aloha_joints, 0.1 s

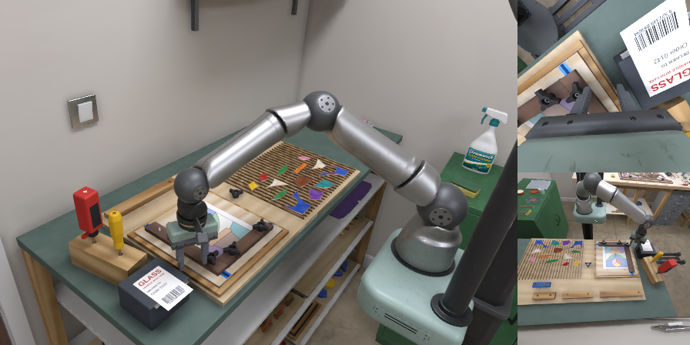R joints -12 59 55 81 -50 67 -80, 484 416 72, 0 0 -100, 45 89 0, 48. Torso joints 588. Base. Camera -20 928 762, 47 -72 -51, -80 -59 8
[-0.202, 1.028, 0.967, 1.412, -0.873, 1.164, -1.389, 0.43, 0.588, 0.000, 0.000, 0.000]

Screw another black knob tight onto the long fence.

[-0.147, 1.027, 0.972, 1.421, -0.882, 1.161, -1.432, 0.43, 0.588, 0.000, 0.000, 0.000]
